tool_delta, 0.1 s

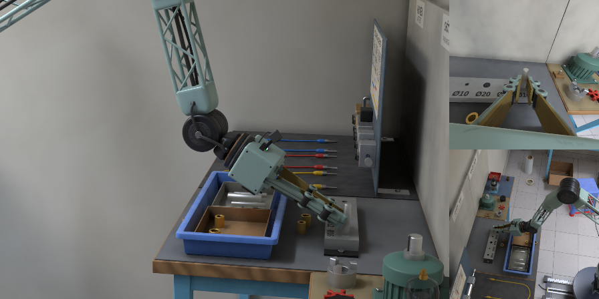R 246 539 1520, 84 50 -23, -26 0 -96, 15. Camera 609, 0 25 97, 100 -1 0

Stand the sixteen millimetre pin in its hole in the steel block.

R495500503500500500485
